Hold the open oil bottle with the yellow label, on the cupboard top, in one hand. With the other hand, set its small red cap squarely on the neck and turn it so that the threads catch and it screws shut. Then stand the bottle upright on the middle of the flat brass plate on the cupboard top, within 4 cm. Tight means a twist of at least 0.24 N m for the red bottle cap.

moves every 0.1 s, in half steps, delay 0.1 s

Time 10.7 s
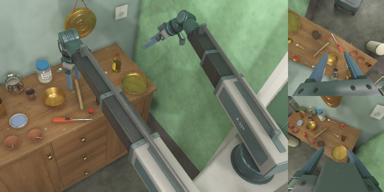C550 R530717516441578522546510588080e576668477 L453731453500600500469500405054e465668430

R433446581522490526500 L542496543500478500500
R435444581522492526500 L542496543500478500500
R441444575520494525500 L540496539500480500500
R448446567519494523500 L536496534500484500500
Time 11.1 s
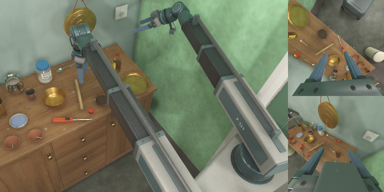C550 R515707533426562527538505592080e571668491 L462731463500600500485500401054e473668439

R461456549515494518500 L527496525501488498500
R476468530509498512500 L519496515501492498500
R488480514506500506500 L510496506502494501500
R496488502
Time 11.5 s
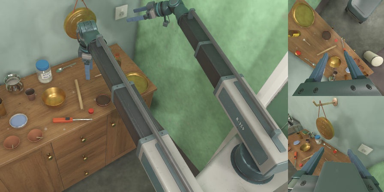C550 R508700543419551530536501593080e567668500 L467731468500600500493500400054e478668444

R499492497502500501500 L499496497500500500500
hold
L499496497
hold
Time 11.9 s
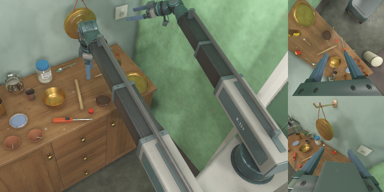C550 R507700543419550531536500593080e567668500 L467731468500600500494500400054e478668445

hold
R501500498 L499500497
R501510498e500514504 L499510497e497514501
R499520497e499524502 L499520497e497524501
R500528496e499532502 L501528498e500532500
R500536496e499538502 L501536498e500538500
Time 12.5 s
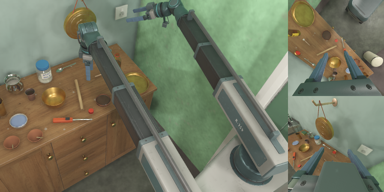C550 R507702544419550531536500593080e567670501 L467733468500600500493500400054e478670445

R502544497e498544503 L501544498e500544500
R501550498e495546504 L499552497e498546499
R499554497e494546506 L500556496e498546499
R499548497e495546504 L500552496e498546499
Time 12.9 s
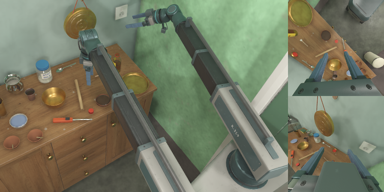C550 R508712544419551531536500593080e567680501 L467743468500600500493500400054e478680445

R499546497e498544503 L501554498e500544500
R502546497e499546502 L501554498e499546502
R500548496e498546503 L501556498e497546501
R499548497e498546503 L499556497e498546499
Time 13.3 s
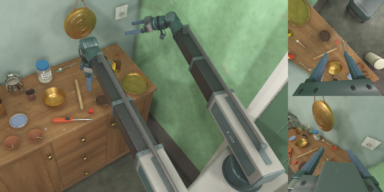C550 R508722544420551531536500593080e567690501 L467753468500600500493500400054e478690445

R499546497e498544503 L499554497e498544499
R499546497e498544503 L499554497e498544499
R501546498e499546502 L499554497e498546499
R501546498e498546503 L499554497e498546499
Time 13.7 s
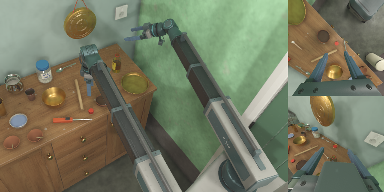C550 R507732543420552530535500593080e567700501 L467763468500600500493500400054e478700445

R502546497e499546502 L501554498e500546500
R500544496e499544502 L502554497e500544500
R499546497e498546503 L502556497e500546500
R499546497e498544503 L499554497e498544499
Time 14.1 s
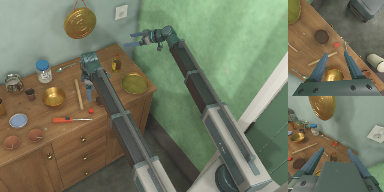C550 R508742543420551531536500593080e567710501 L467773468500600500493500400054e478710445

R499546497e498546503 L499554497e497546501
R501546498e499546502 L499554497e497546501
R501546498e498544503 L501554498e499544502
R501546498e499544502 L501552498e499544502
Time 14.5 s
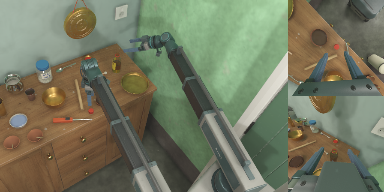C550 R507752543420551531536500593080e567720501 L467783468500600500493500400054e478720445

R499546497e499544502 L501554498e500544500
R500544496e499546502 L499552497e498546499
R500538496e502546501 L499546497e497546501
R501530498e503540502 L499536497e498540499
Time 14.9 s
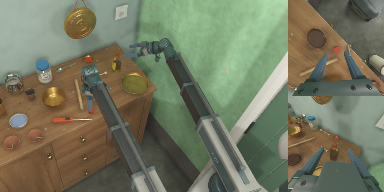C550 R507762543420551531535500593080e567730501 L467793468500600500493500400054e478730445

R501518498e501528503 L501522498e500528500
R499506497e499512502 L501508498e500512500
hold
hold
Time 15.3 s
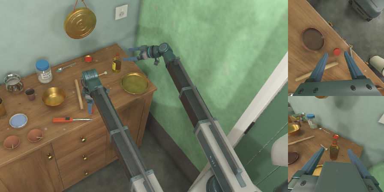C550 R508767543419550531536500593080e567736501 L467799468500600500493500400054e478736445

hold
R501500498 L499500497
R501512498e501516503 L499512497e498516499
R501526498e501532503 L499526497e498532499
R499534497e499538502 L501534498e500538500
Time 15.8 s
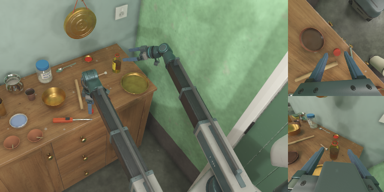C550 R508769543419550531536500593080e567737501 L467800468500600500493500400054e478737445

R499530497e499534502 L501530498e500534500
L501514498
hold
hold
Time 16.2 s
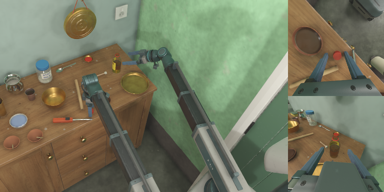C550 R507775543419550531535500593080e567743501 L468806468500600500493500400054e478743445

L501498498
hold
hold
hold
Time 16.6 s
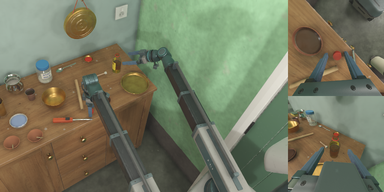C550 R507775543419550531536500593080e567743501 L468806468500600500493500400054e478743445

R498496499 L498496496
R496496500 L495496493500500500460
R488496500 L495496493500500500460
R484494500 L496496495500500500460
R483494502 L499496497500500500460
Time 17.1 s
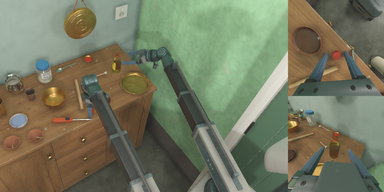C550 R506775544419550531536500593080e566743501 L467806468500600500493500400053e478743444

R484496504 L501496498500500500462
R482496503
R483496502 L501496498
R483494502
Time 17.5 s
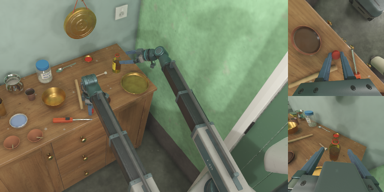C550 R503775545419550531535500593080e563743502 L467806467500600500493500400027e478743444

R485494503
R484496504 L501496498502498497500
R484496504 L501494498505494491500
R483496502 L503494499508488482500
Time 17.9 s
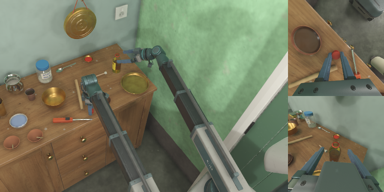C550 R499775546419550531536500593080e560743503 L467806467501600501494501400027e477743444

R483496502 L505490499513484473500
R483496502 L510486499513482469500
R482496503 L514480499514482467500
R486494501 L513474498513484469500
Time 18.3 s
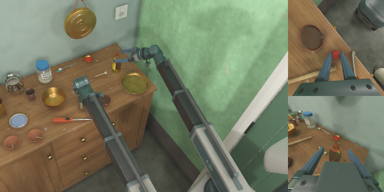C550 R495775547419550531536500593080e556743504 L468805468517598509505508400027e469743439

R487494502 L515470497512484468500
R493494500 L519466499510484467500
R496494500 L522462499510484467500
L523458500508484466500
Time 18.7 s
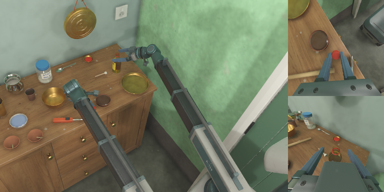C550 R493775547419550531535500594080e554743505 L471800468538590520519514403027e461743433

L526454499508486466500
R501496498 L528452500508486466500
L528448500505486466500
L531450499504488468500
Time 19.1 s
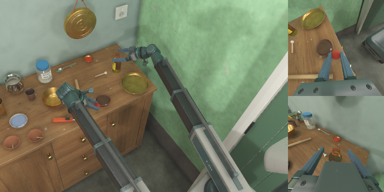C550 R492775548419550531535500593080e554743505 L476792468556577531533513407027e456743427

L528454500504492472500
L520464498505494480500
L513476498502496488500
L505486499
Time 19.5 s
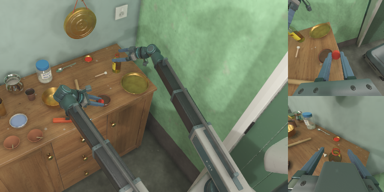C550 R492775548419550531535500593080e554743505 L482783468568564537542508410027e454743424

hold
L499496497500500500500
hold
hold
L501496498
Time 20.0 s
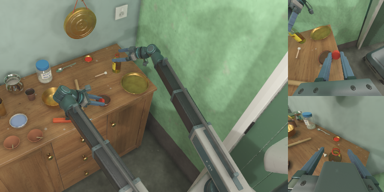C550 R492775548419550531536500593080e554743505 L482782468569562538543508410027e454743424

R499494497
hold
R500494496
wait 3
R501498498 L501498498
R501510498e499514502 L501510498e498514503
R501526498e499532502 L499528497e496532502
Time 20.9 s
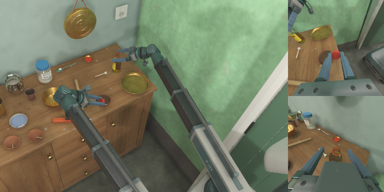C550 R492775547419550531536500593080e554743505 L482782468569562538543508410027e454743424

R498542499e499544502 L498542499e499544502
R501544498e499546502 L501544498e498546503
R501536498e500542500 L501536498e499542502
R501520498e500526500 L501520498e497526501
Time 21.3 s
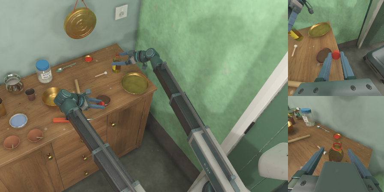C550 R492783547419550531535500593080e554751505 L482791468569562538543507410027e454751424

L499504497
hold
hold
hold
